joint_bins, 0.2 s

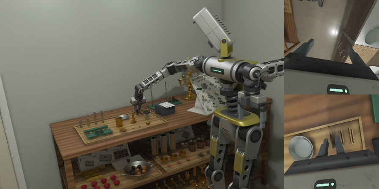R joints 43 77 -68 71 -119 63 94, 371 -651 51, 1 -42 -91, -100 -1 0, 22. L joints 33 114 -30 118 110 -85 15, 286 443 299, 0 0 -100, 0 100 0, 110. Torso joints 487. Base. Camera 1118 1277 774, -37 -89 -28, -91 40 -9

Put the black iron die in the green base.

128 128 128 128 128 128 128 1 128 128 128 128 128 128 128 255 128 128 128 128
